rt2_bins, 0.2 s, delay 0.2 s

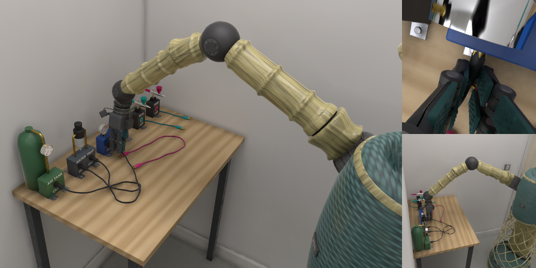R 856 -542 900, 8 19 -98, -35 -91 -21, 12. Base. Camera 478 685 1856, 4 -82 -57, -99 -11 9

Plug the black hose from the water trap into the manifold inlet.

0 128 127 129 137 129 129 254 128 128 128
